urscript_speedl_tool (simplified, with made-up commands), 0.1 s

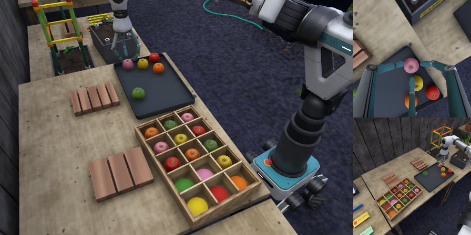R -229 674 1061, 0 100 0, 66 0 75, 53, tips 0 -33 200, 29 17 200, -28 16 200. Base. Camera 736, 0 71 70, 100 -1 0

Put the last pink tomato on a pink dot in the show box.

speedl(in_tool([-0.001, -0.017, 0.067, 0.00, 0.00, 0.00]), a=5)
rq_move(178)
set_thumb([0.000, 0.000, 0.000])
set_index([0.000, 0.000, 0.000])
set_middle([0.000, 0.000, 0.000])
set_base([0.000, 0.000, 0.00])
